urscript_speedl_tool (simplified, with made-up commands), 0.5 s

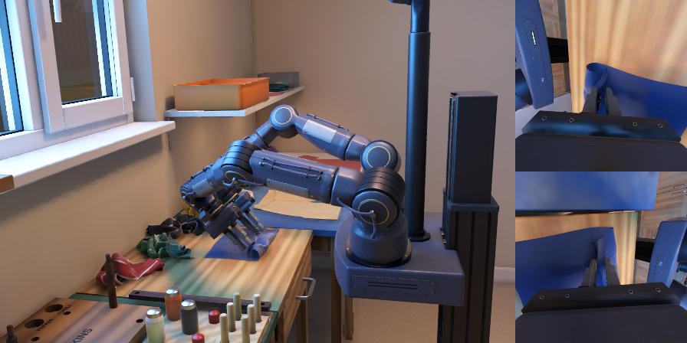R -21 568 1593, 65 74 -16, 72 -67 -19, 15. L -59 559 1436, 65 74 -16, -72 67 18, 15. Base. Camera 1353, -1 23 97, 100 4 0

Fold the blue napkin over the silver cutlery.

right: speedl(in_tool([-0.002, -0.005, -0.016, 0.01, -0.01, -0.01]), a=5)
right: rq_move(214)
left: speedl(in_tool([0.000, 0.007, -0.016, -0.01, 0.01, 0.00]), a=5)
left: rq_move(213)
set_base([0.000, 0.000, 0.000])
